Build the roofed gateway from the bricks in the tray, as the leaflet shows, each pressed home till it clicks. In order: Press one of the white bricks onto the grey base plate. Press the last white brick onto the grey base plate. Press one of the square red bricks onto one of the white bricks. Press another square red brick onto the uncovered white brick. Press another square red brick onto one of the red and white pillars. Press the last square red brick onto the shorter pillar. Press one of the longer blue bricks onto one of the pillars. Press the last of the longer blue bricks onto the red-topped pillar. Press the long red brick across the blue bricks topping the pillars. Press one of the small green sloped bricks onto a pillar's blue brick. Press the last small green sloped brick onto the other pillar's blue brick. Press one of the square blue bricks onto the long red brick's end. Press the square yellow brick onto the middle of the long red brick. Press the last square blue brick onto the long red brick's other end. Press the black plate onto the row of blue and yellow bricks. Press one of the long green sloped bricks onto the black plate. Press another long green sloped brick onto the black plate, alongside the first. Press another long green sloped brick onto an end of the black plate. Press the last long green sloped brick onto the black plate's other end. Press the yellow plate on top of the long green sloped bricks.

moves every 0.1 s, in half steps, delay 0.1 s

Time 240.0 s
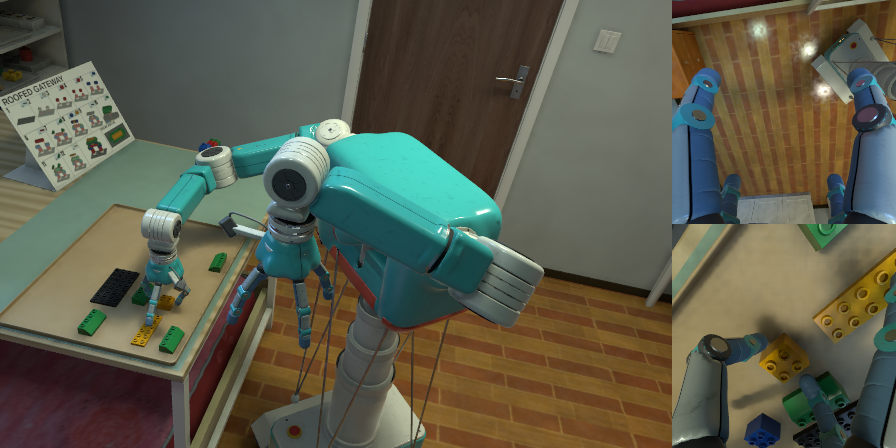C534 R429727493500600500401500515040t500474623i596500609m500528623r404500609e447672563 L498630392501600500454500589126t500573623i573500623m500427623r427500623e565601383

Rt500507497i499500501m500490496r501500501
Rt500514492i496500503m500479489r504500504
Rt500522486i495500504m500469479r505500504
R502494499t500523486i495500504m500468479r505500504
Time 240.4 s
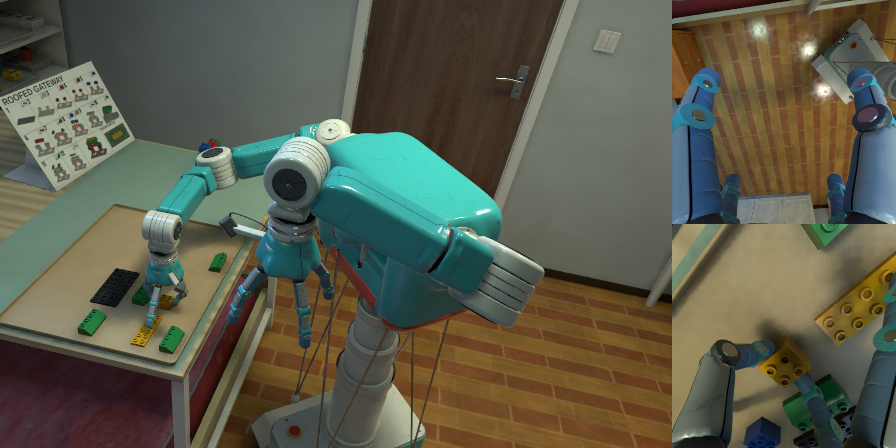C534 R429727493500600499401500515027t500480623i595500609m500520623r405500609e447673564 L498630392501600500454500589126t500573623i573500623m500427623r427500623e565601383

R502472499i495500504m500468479r506500505
R502446506i495500504r504500503
R500434536i494500504r503500502
R498434568500502500500i494500504
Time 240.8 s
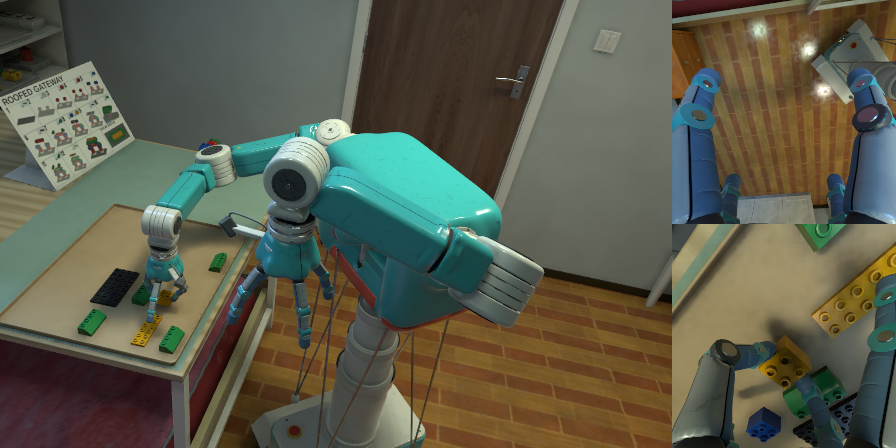C534 R429722493500600499401500515025t500481622i589500614m500520622r413500616e446670564 L498630392501600500454500589126t500573623i573500623m500427623r427500623e565601383

R498448600i494500504
R498462623i494500503r502500501e507470618
R497472632i494500503
R497472632i495500503r503500501
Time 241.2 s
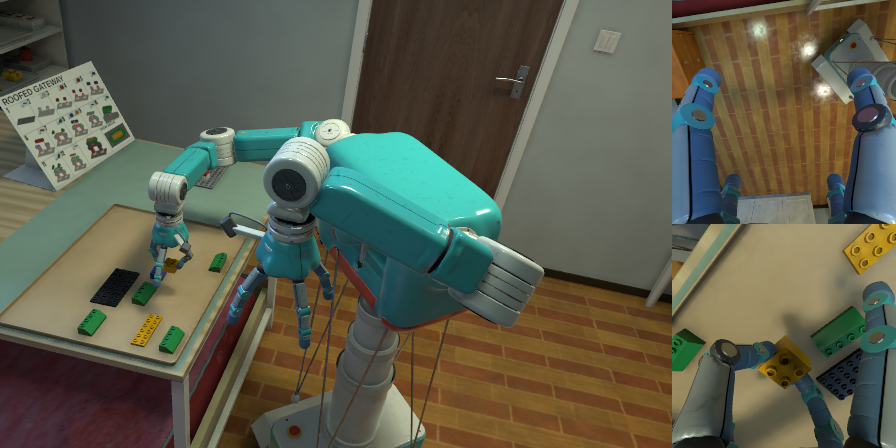C534 R428711513499600499401500516025t500481622i582500619m500520622r416500618e446665584 L498630392501600500454500589126t500573623i573500623m500427623r427500623e565601383

R498474632i495500502r503500502
R497474634r504500502
R497474634
R497474632
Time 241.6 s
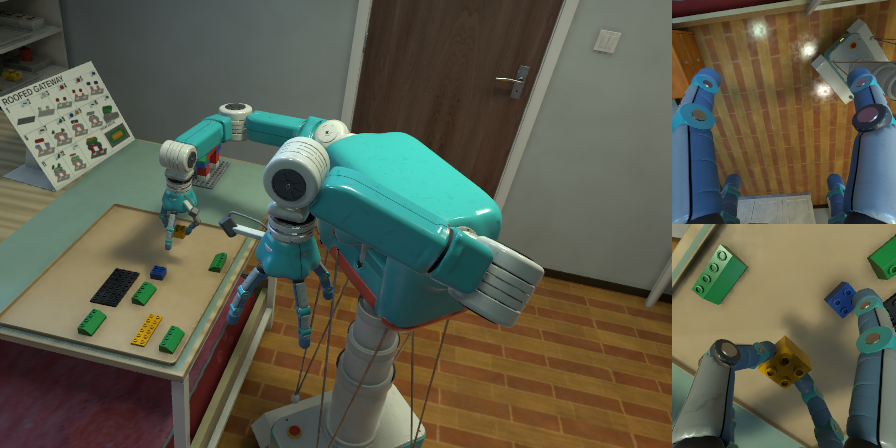C534 R427706542499600499401500516025t500481622i576500622m500520622r419500620e454657609 L498630392501600500454500589126t500573623i573500623m500427623r427500623e565601383

R497474632500502500500r502500501
R497474632
R497472632
R497472632
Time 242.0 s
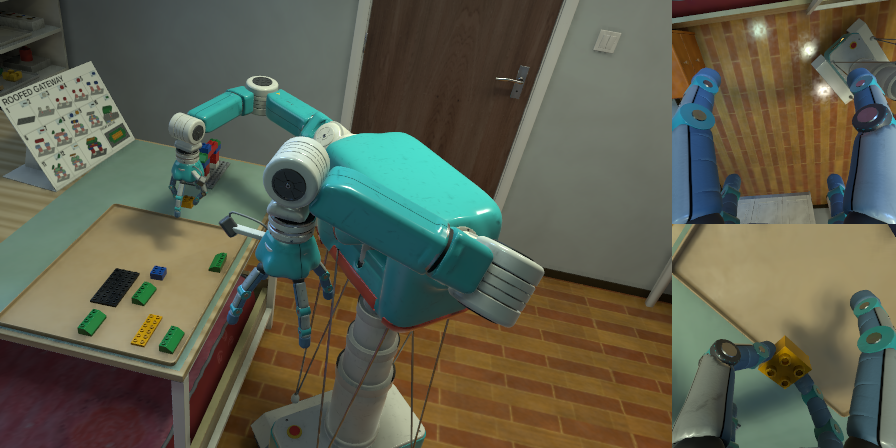C534 R426701570499600499401499517025t500482622i575500622m500520622r422500621e469642629 L498630392501600500454500589126t500573623i573500623m500427623r427500623e565601383

R497472632502502499500
R497474632
R497476632
R495478635
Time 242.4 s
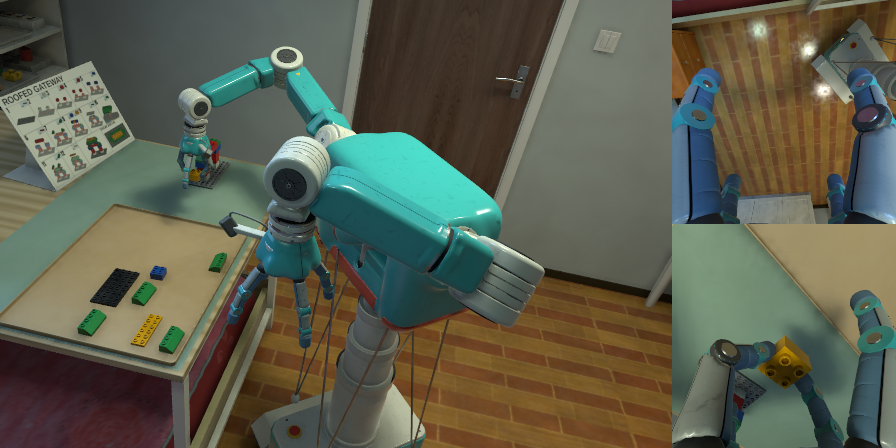C534 R425696598500600500402500517025t500482622i575500622m500520622r423500621e485622634 L498630392501600500454500589126t500573623i573500623m500427623r427500623e565601383

R497482634
R498486636
R498492636
R497496632
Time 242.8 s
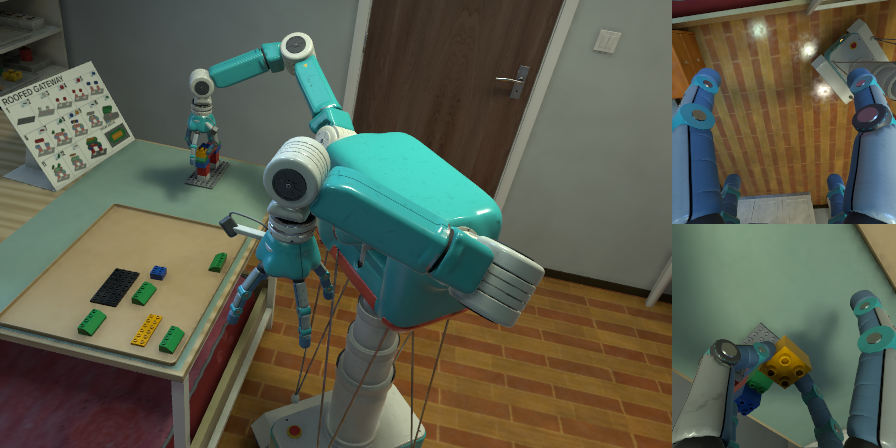C534 R424693627500600499402500518025t500482622i575500622m500520622r423500621e491612633 L498630392501600500454500589126t500573623i573500623m500427623r427500623e565601383

R496504620
R498508606
R499512583503500501500
R499514559
